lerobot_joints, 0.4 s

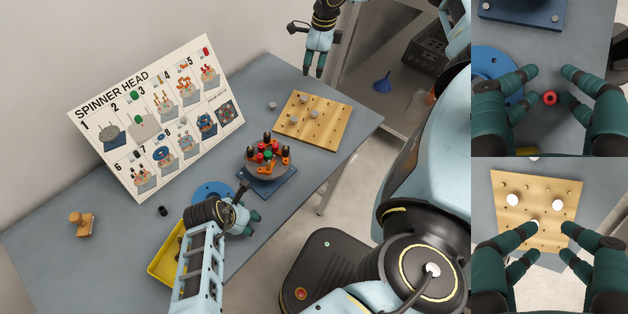R joints 104 69 -97 118 97 -93 123, 415 -275 175, 0 0 -100, 27 -96 0, 24, tips 19 -20 131, 19 21 131, -19 20 131, -19 -20 131. L joints 93 71 -118 123 -79 47 -141, 368 167 34, -2 -50 -87, -100 3 0, 24, tips 18 20 131, 19 -20 131, -19 -20 131, -19 20 131. Torso joints 664. Base. Camera 184 406 739, 36 -44 -82, -82 -57 -5
{"right_j1.pos": 103.8, "right_j2.pos": 69.4, "right_j3.pos": -97.2, "right_j4.pos": 117.8, "right_j5.pos": 97.1, "right_j6.pos": -92.8, "right_j7.pos": 122.6, "right_grip.pos": 22, "right_thumb_x.pos": 18.8, "right_thumb_y.pos": -20.2, "right_thumb_z.pos": 130.7, "right_index_x.pos": 18.6, "right_index_y.pos": 20.5, "right_index_z.pos": 131.4, "right_middle_x.pos": -18.6, "right_middle_y.pos": 19.9, "right_middle_z.pos": 130.8, "right_ring_x.pos": -18.6, "right_ring_y.pos": -19.9, "right_ring_z.pos": 131.1, "left_j1.pos": 92.7, "left_j2.pos": 71.2, "left_j3.pos": -117.8, "left_j4.pos": 122.9, "left_j5.pos": -79.1, "left_j6.pos": 46.9, "left_j7.pos": -141.1, "left_grip.pos": 21, "left_thumb_x.pos": 18.3, "left_thumb_y.pos": 20.0, "left_thumb_z.pos": 131.1, "left_index_x.pos": 18.6, "left_index_y.pos": -20.0, "left_index_z.pos": 131.3, "left_middle_x.pos": -18.6, "left_middle_y.pos": -20.5, "left_middle_z.pos": 131.4, "left_ring_x.pos": -18.6, "left_ring_y.pos": 20.4, "left_ring_z.pos": 131.0, "t1.pos": 663.5, "forward.pos": 0.0, "left.pos": 0.0, "turn_left.pos": 0.0}

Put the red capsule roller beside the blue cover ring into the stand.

{"right_j1.pos": 103.9, "right_j2.pos": 69.4, "right_j3.pos": -97.2, "right_j4.pos": 117.8, "right_j5.pos": 97.0, "right_j6.pos": -92.9, "right_j7.pos": 122.6, "right_grip.pos": 22, "right_thumb_x.pos": 18.8, "right_thumb_y.pos": -20.1, "right_thumb_z.pos": 130.7, "right_index_x.pos": 18.6, "right_index_y.pos": 20.9, "right_index_z.pos": 131.2, "right_middle_x.pos": -18.6, "right_middle_y.pos": 20.1, "right_middle_z.pos": 130.6, "right_ring_x.pos": -18.6, "right_ring_y.pos": -19.5, "right_ring_z.pos": 131.2, "left_j1.pos": 92.4, "left_j2.pos": 71.2, "left_j3.pos": -118.0, "left_j4.pos": 122.8, "left_j5.pos": -79.4, "left_j6.pos": 46.6, "left_j7.pos": -141.1, "left_grip.pos": 16, "left_thumb_x.pos": 18.3, "left_thumb_y.pos": 15.0, "left_thumb_z.pos": 131.1, "left_index_x.pos": 18.6, "left_index_y.pos": -15.0, "left_index_z.pos": 131.3, "left_middle_x.pos": -18.6, "left_middle_y.pos": -14.5, "left_middle_z.pos": 131.4, "left_ring_x.pos": -18.6, "left_ring_y.pos": 15.4, "left_ring_z.pos": 131.0, "t1.pos": 663.6, "forward.pos": 0.0, "left.pos": 0.0, "turn_left.pos": 0.0}
